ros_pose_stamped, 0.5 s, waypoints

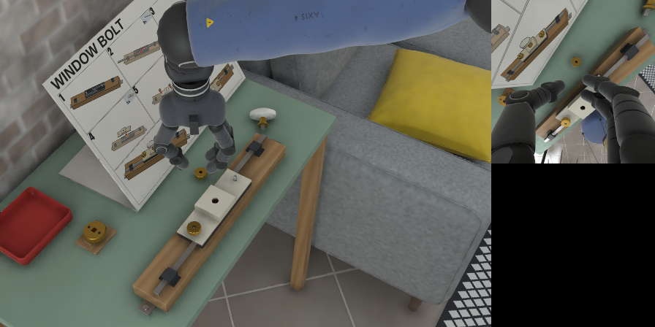R 697 -783 95, 1 0 -100, -96 -29 -1, 29, tips 0 -26 176, 15 26 179, -15 25 178. Base. Camera 466 -67 992, 12 -62 -77, -98 -19 0
pose: {position: {x: 0.6975, y: -0.7833, z: 0.0949}, orientation: {x: -0.803, y: 0.596, z: -0.003, w: 0.004}}
gripper: {position: 0.0291}
thumb: {thumb_x: 0.0000, thumb_y: -0.0260, thumb_z: 0.1762}
index: {index_x: 0.0152, index_y: 0.0259, index_z: 0.1786}
middle: {middle_x: -0.0152, middle_y: 0.0252, middle_z: 0.1775}
base: {forward: 0.0000, left: 0.0000, turn_left: 0.000}

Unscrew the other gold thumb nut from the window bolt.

pose: {position: {x: 0.6907, y: -0.7484, z: 0.0946}, orientation: {x: -0.420, y: 0.907, z: 0.001, w: 0.003}}
gripper: {position: 0.0296}
thumb: {thumb_x: 0.0000, thumb_y: -0.0267, thumb_z: 0.1763}
index: {index_x: 0.0152, index_y: 0.0258, index_z: 0.1788}
middle: {middle_x: -0.0152, middle_y: 0.0259, middle_z: 0.1777}
base: {forward: -0.0001, left: 0.0000, turn_left: 0.000}
